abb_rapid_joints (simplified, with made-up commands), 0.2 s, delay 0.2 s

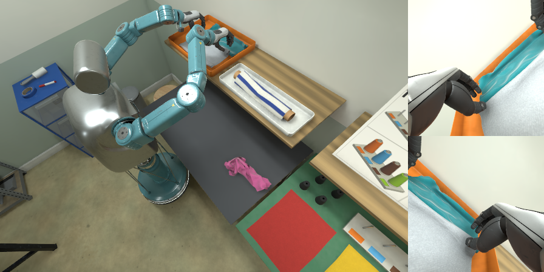R joints 114 20 -83 71 54 -71 55, 696 -106 446, 37 0 -93, 93 0 37, 23, tips 16 28 124, 21 66 125, 4 65 125. L joints 111 21 -79 72 51 -72 53, 697 117 444, 37 0 -93, -93 0 -37, 22, tips 15 -28 124, 21 -65 125, 4 -65 125. Torso joints 300. Base. Camera 148 -795 1073, 20 47 -86, 80 -59 -13
T_ROB_R: MoveAbsJ [113.7,20.1,-82.9,71.4,53.7,-70.6,55.1], v10, fine, tool0;
T_ROB_R: g_MoveTo 22.7;
T_ROB_R: Set_thumb [15.5,28.0,124.1];
T_ROB_R: Set_index [20.9,65.8,125.0];
T_ROB_R: Set_middle [4.2,65.5,125.3];
T_ROB_L: MoveAbsJ [111.0,21.4,-78.6,72.3,51.3,-72.0,53.1], v10, fine, tool0;
T_ROB_L: g_MoveTo 22.0;
T_ROB_L: Set_thumb [14.9,-28.4,124.4];
T_ROB_L: Set_index [21.1,-65.2,125.2];
T_ROB_L: Set_middle [3.9,-65.4,125.3];
Set_torso [300.1];
Set_base [0.0,0.0,0.0];

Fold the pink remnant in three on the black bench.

T_ROB_R: MoveAbsJ [113.6,20.0,-82.9,71.0,53.7,-70.5,54.9], v10, fine, tool0;
T_ROB_R: Set_thumb [15.5,28.1,124.1];
T_ROB_R: Set_index [20.8,66.1,124.9];
T_ROB_R: Set_middle [4.3,65.1,125.0];
T_ROB_L: MoveAbsJ [111.8,21.6,-79.8,72.3,52.0,-71.3,53.6], v30, fine, tool0;
T_ROB_L: g_MoveTo 21.9;
T_ROB_L: Set_thumb [14.8,-28.5,124.3];
T_ROB_L: Set_index [21.0,-65.1,125.2];
T_ROB_L: Set_middle [4.7,-65.8,125.5];
Set_torso [302.0];
Set_base [-0.2,0.0,0.0];
